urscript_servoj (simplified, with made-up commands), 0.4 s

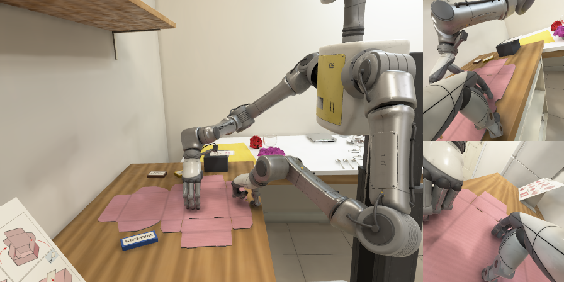R joints 47 30 -59 97 70 -58 -21, 582 12 18, -2 1 -100, 11 99 1, 77, tips 11 3 134, 25 97 136, 6 97 134, -11 99 131. L joints 8 34 -54 130 19 -57 26, 404 20 7, -3 -27 -96, -70 70 -18, 21, tips 15 -25 122, 17 -77 124, 6 -47 81, -11 -43 71. Torso joints 795. Base. Camera 526 1009 489, -1 -97 -25, -100 2 -5
right: servoj([0.8245, 0.5316, -1.0274, 1.6988, 1.2136, -1.0154, -0.3595])
right: rq_move(65)
right: set_thumb([0.011, 0.003, 0.134])
right: set_index([0.025, 0.097, 0.136])
right: set_middle([0.006, 0.097, 0.134])
right: set_ring([-0.011, 0.099, 0.131])
left: servoj([0.1461, 0.5886, -0.9402, 2.2711, 0.3366, -0.9861, 0.4590])
left: rq_move(204)
left: set_thumb([0.015, -0.025, 0.122])
left: set_index([0.017, -0.077, 0.124])
left: set_middle([0.006, -0.047, 0.081])
left: set_ring([-0.011, -0.043, 0.071])
set_torso([0.795])
set_base([0.000, 0.000, 0.0000])

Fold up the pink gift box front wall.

right: servoj([0.8154, 0.5260, -1.0293, 1.6749, 1.2291, -1.0038, -0.3861])
right: rq_move(71)
right: set_thumb([0.011, 0.005, 0.135])
right: set_index([0.025, 0.096, 0.136])
right: set_middle([0.007, 0.097, 0.135])
left: servoj([0.1704, 0.5945, -0.9295, 2.2678, 0.3640, -0.9920, 0.4618])
left: set_ring([-0.011, -0.043, 0.072])
set_torso([0.794])
set_base([0.000, 0.000, 0.0001])
